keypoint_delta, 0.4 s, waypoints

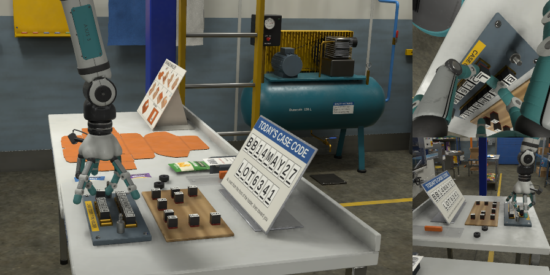R -250 516 1467, 0 100 0, 100 0 -1, 86, tips 0 -18 145, 111 -36 130, 9 14 147, -69 95 129, -111 -36 130. Base. Camera 563, 1 25 97, 100 -2 0

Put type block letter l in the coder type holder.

R500512500514500499485500500t500505498i501499499m497492496r500500500l499499499
